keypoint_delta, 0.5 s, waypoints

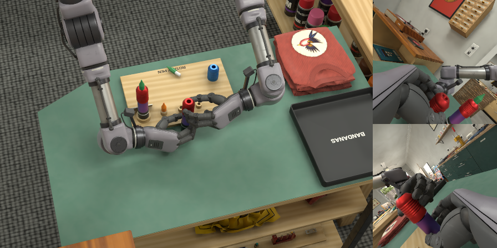R 36 1462 977, 61 23 76, 78 0 -62, 22, tips 15 28 124, 22 66 125, 5 65 125, -12 43 55, -28 40 51. L 48 1396 977, -91 25 33, 34 0 94, 32, tips 15 -24 124, 23 -71 125, 5 -71 125, -11 -40 62, -27 -38 56. Base. Camera 2321, 2 83 55, 100 -3 0

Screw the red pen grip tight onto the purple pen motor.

R499501502512501490489501508t506545475i498476491m500478490r500499501l500499500 L479506624493498258589498284t500498500i500502500m500502500r500500505l500500504 B500500500
